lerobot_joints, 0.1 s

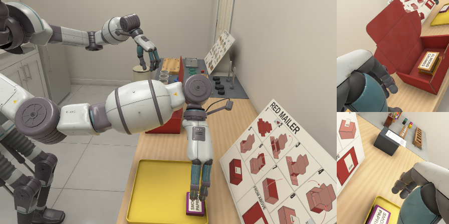R joints 94 29 -42 54 12 -110 91, 924 -483 965, 0 0 -100, -3 -100 1, 97, tips 21 -1 153, 30 116 155, 5 116 155. L joints 78 60 -39 118 69 -71 15, 697 243 1056, 8 -5 -99, -84 53 -10, 30, tips 21 -33 153, 29 -83 155, 6 -83 155. Torso joints 441. Base. Camera 848 -1011 1460, -3 88 -47, 100 4 3
{"right_j1.pos": 93.7, "right_j2.pos": 28.9, "right_j3.pos": -41.8, "right_j4.pos": 53.9, "right_j5.pos": 12.5, "right_j6.pos": -109.5, "right_j7.pos": 91.3, "right_grip.pos": 81, "right_thumb_x.pos": 20.8, "right_thumb_y.pos": -0.8, "right_thumb_z.pos": 153.3, "right_index_x.pos": 30.0, "right_index_y.pos": 116.3, "right_index_z.pos": 154.8, "right_middle_x.pos": 5.5, "right_middle_y.pos": 116.4, "right_middle_z.pos": 154.7, "left_j1.pos": 77.9, "left_j2.pos": 59.7, "left_j3.pos": -38.6, "left_j4.pos": 117.9, "left_j5.pos": 69.4, "left_j6.pos": -71.2, "left_j7.pos": 15.0, "left_grip.pos": 25, "left_thumb_x.pos": 21.5, "left_thumb_y.pos": -32.9, "left_thumb_z.pos": 152.9, "left_index_x.pos": 29.4, "left_index_y.pos": -82.7, "left_index_z.pos": 154.6, "left_middle_x.pos": 5.7, "left_middle_y.pos": -83.2, "left_middle_z.pos": 154.6, "t1.pos": 441.5, "forward.pos": 0.0, "left.pos": 0.0, "turn_left.pos": 0.0}

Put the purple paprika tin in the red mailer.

{"right_j1.pos": 93.4, "right_j2.pos": 28.9, "right_j3.pos": -41.9, "right_j4.pos": 54.1, "right_j5.pos": 12.2, "right_j6.pos": -109.3, "right_j7.pos": 91.6, "right_grip.pos": 81, "right_thumb_x.pos": 20.9, "right_thumb_y.pos": -1.2, "right_thumb_z.pos": 153.3, "right_index_x.pos": 30.0, "right_index_y.pos": 117.1, "right_index_z.pos": 154.8, "right_middle_x.pos": 5.5, "right_middle_y.pos": 116.5, "right_middle_z.pos": 154.7, "left_j1.pos": 77.9, "left_j2.pos": 59.7, "left_j3.pos": -38.6, "left_j4.pos": 117.9, "left_j5.pos": 69.4, "left_j6.pos": -71.2, "left_j7.pos": 15.0, "left_grip.pos": 25, "left_thumb_x.pos": 21.1, "left_thumb_y.pos": -32.2, "left_thumb_z.pos": 153.0, "left_index_x.pos": 29.4, "left_index_y.pos": -82.7, "left_index_z.pos": 154.7, "left_middle_x.pos": 5.7, "left_middle_y.pos": -83.1, "left_middle_z.pos": 154.6, "t1.pos": 441.4, "forward.pos": 0.1, "left.pos": 0.1, "turn_left.pos": 0.0}
